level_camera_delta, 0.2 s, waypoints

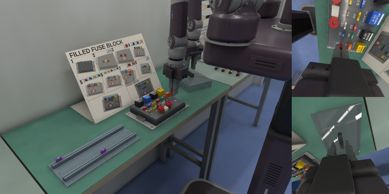R 237 463 1143, 0 100 -1, 89 0 45, 32. L 125 474 892, 0 100 0, -73 0 69, 8. Base. Camera 554, 0 49 87, 100 -1 0

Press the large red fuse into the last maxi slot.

R499500499500500499500 L503503502500500500492 B501500500
